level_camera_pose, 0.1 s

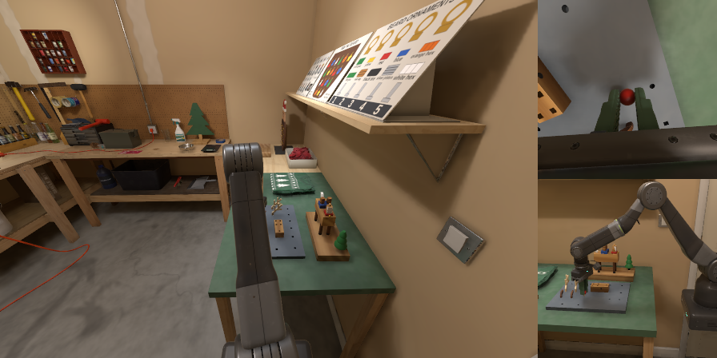R -69 618 742, -1 100 1, -96 -1 28, 18. Base. Camera 693, 0 47 88, 100 0 0
R483654435499600501404499528018 B500500500

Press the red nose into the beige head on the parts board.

R493651429500600500406500534000
